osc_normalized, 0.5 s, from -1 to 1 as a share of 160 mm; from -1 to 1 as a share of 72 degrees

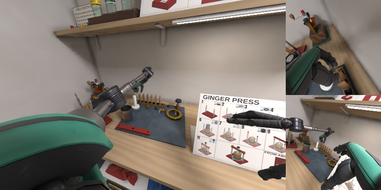R 375 1 272, -4 64 -77, 49 68 54, 96, tips 15 -12 123, 21 106 124, 4 106 125, -13 107 122, -28 104 102. L 576 627 132, 23 11 -97, 45 -90 0, 18, tips 14 -30 124, 23 -63 125, 6 -64 125, -10 -40 66, -22 -39 59. Base. Head 46 26. Camera 106 66 505, 58 64 -49, 71 -70 -7

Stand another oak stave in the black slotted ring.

[0.000, 0.000, 0.000, 0.000, 0.000, 0.000, -1.00, 0.000, 0.000, 0.000, 0.000, 0.000, 0.000, 0.000, 0.000, 0.000, 0.000, 0.000, 0.000, 0.000, 0.000, 0.000, 0.005, -0.001, -0.054, 0.000, -0.009, 0.000, 0.63, 0.000, 0.000, 0.000, 0.000, 0.000, 0.000, 0.000, 0.000, 0.000, 0.000, 0.000, 0.000, 0.000, 0.000, 0.000, 0.000, 0.000, 0.000, 0.000, 0.000]
